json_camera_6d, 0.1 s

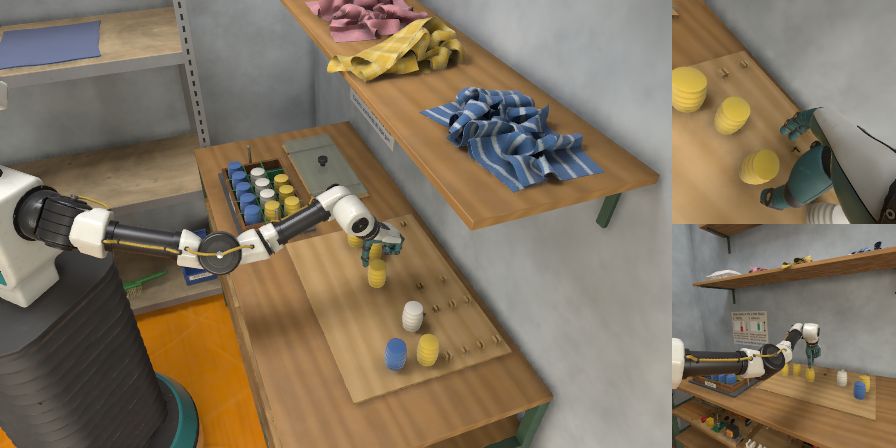R 116 83 1440, 0 76 65, 82 -37 43, 76, tips 15 1 124, 24 93 126, 6 92 126, -10 40 66, -21 39 59. Base. Camera 1116, 0 -76 -65
{"arm": {"position": [0.116, 0.083, 1.440], "rotation": [-0.571, -0.537, 0.621, 0.821, -0.370, 0.435], "gripper": 0.076, "thumb": [0.015, 0.001, 0.124], "index": [0.024, 0.093, 0.126], "middle": [0.006, 0.092, 0.126], "ring": [-0.010, 0.040, 0.066], "little": [-0.021, 0.039, 0.059]}, "base": [0.000, 0.000, 0.000]}

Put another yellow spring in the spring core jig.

{"arm": {"position": [0.116, 0.091, 1.448], "rotation": [-0.570, -0.537, 0.622, 0.822, -0.370, 0.434], "gripper": 0.068, "thumb": [0.015, 0.006, 0.124], "index": [0.024, 0.090, 0.126], "middle": [0.006, 0.087, 0.126], "ring": [-0.010, 0.040, 0.066], "little": [-0.021, 0.039, 0.059]}, "base": [0.000, 0.000, 0.001]}
